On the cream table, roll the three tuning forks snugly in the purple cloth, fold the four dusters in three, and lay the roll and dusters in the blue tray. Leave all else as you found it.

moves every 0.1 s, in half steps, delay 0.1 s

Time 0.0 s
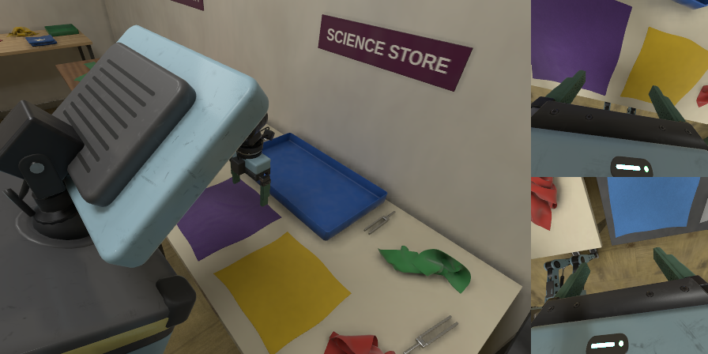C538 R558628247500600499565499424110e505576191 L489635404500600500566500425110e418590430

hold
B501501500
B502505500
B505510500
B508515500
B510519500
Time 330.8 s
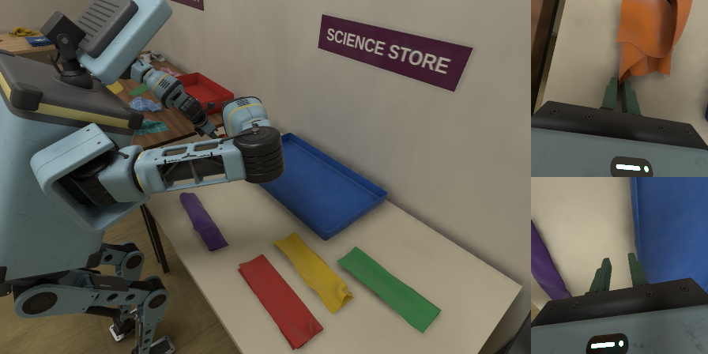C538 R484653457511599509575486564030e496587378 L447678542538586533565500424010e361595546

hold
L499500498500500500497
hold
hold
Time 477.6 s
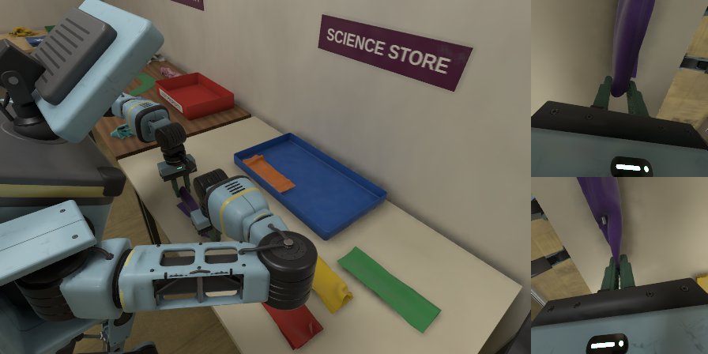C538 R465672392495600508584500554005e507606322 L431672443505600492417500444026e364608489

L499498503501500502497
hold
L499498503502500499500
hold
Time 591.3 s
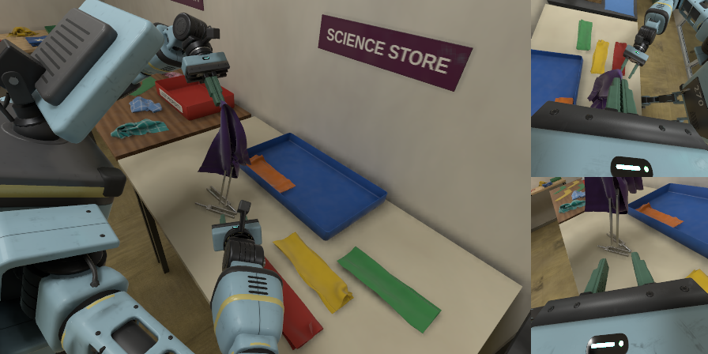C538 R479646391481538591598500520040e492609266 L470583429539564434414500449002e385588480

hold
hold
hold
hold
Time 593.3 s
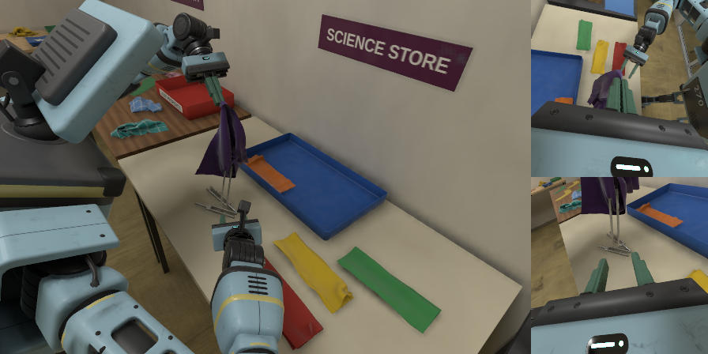C538 R479646391481538591598500520040e492609266 L470583429539564434414500449002e385588480

hold
hold
hold
hold
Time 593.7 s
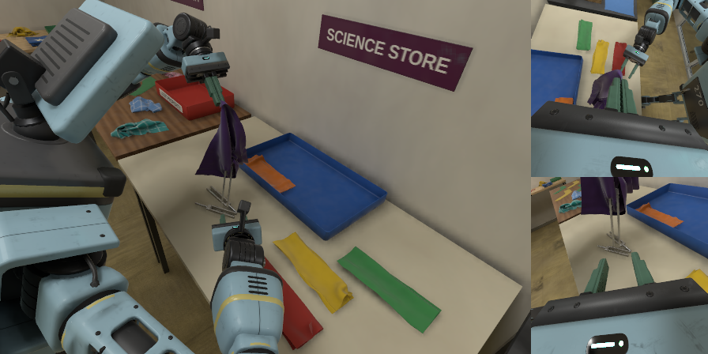C538 R479646391481538591598500520040e492609266 L470583429539564434414500449002e385588480

hold
hold
hold
R495502515
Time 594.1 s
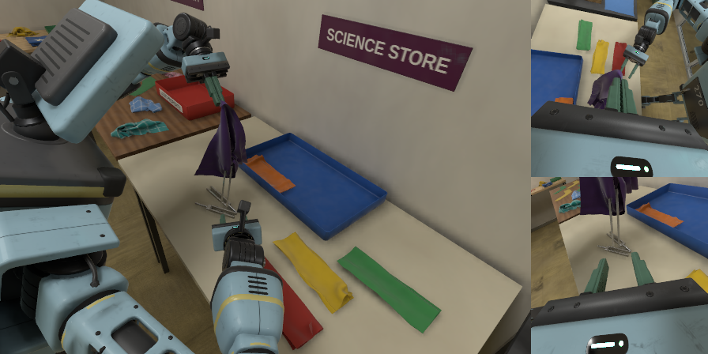C538 R479646391481538591598500520040e492609266 L470583429539564434414500449002e385588480

R488502530500498500503
R483504539498498501500
R484506542
R483508545497498499500e523524549
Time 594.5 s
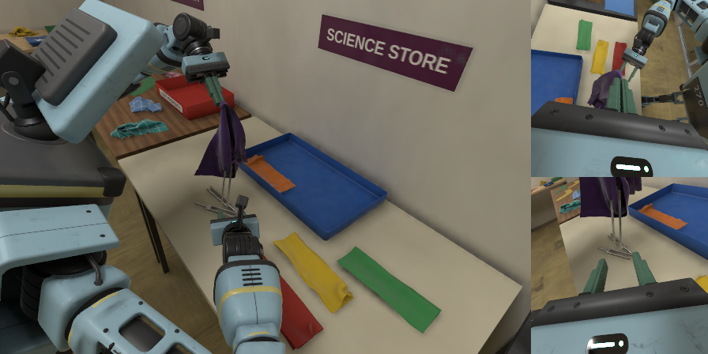C538 R476647397481539590598500521043e496613274 L470583430539564434414500449002e385588480

R481510546497498499505e522524552
R484508547
R485510544498498501500
R486508542
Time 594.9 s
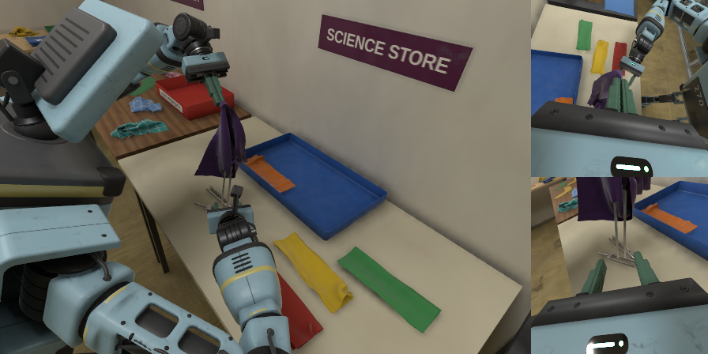C538 R473649407480540590598500522048e500619285 L470583430539564434414500449002e385588480

R487510539
R489512534
R493514533
R494512528
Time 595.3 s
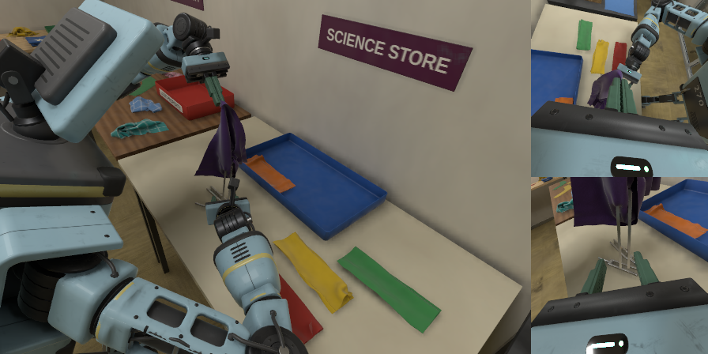C538 R470651415479540589597500523048e501625293 L470583429539564434414500449002e385588480

R495510521
R497506510
R499502503
hold
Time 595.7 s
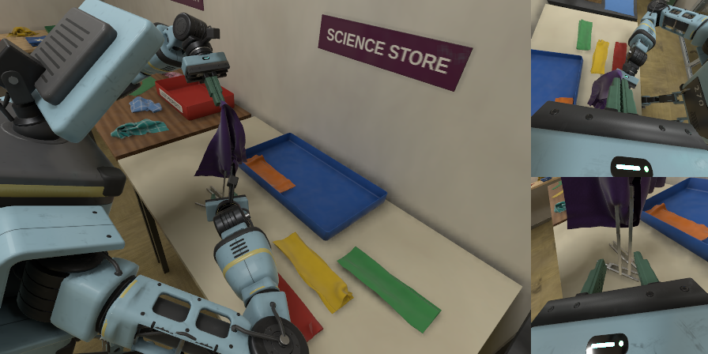C538 R469653419479540589597500522048e502627296 L470583429539564434414500449002e385588480

hold
R500502504
R500506511
R501508515
R500508517
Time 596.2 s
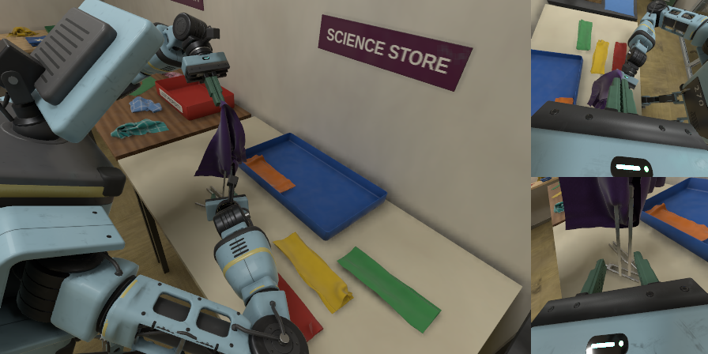C538 R469654421479540589597500523048e502628298 L470583429539564434414500449002e385588480

R500508517
R500508517497502499497
R501506513
R500504511500500500500
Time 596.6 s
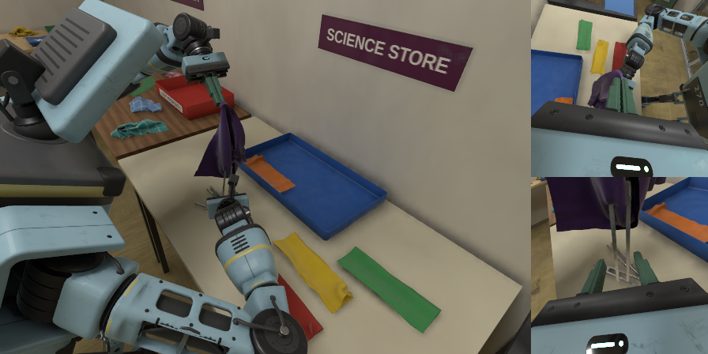C538 R469656424480541589598500522045e502630302 L470583429539564434414500449002e385588480

hold
hold
hold
R500500500500500500491
